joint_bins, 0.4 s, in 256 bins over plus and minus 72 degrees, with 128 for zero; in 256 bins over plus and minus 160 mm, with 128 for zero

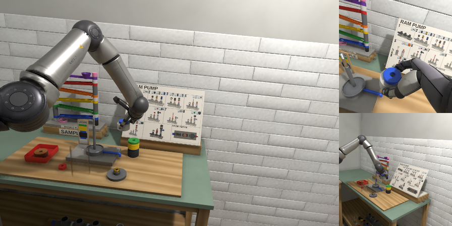R joints 140 30 -56 107 -78 56 90, 388 -477 207, 36 43 -82, 77 -64 0, 50, tips 13 8 104, 20 70 105, 5 70 105, -8 36 47. Torso joints 800. Base. Camera -521 -266 611, 85 -40 -34, -40 -91 9

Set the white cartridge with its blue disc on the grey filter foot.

133 108 135 129 117 129 144 111 128 128 128 128 128 128 128 128 128 128 128 128 128 128 128 128
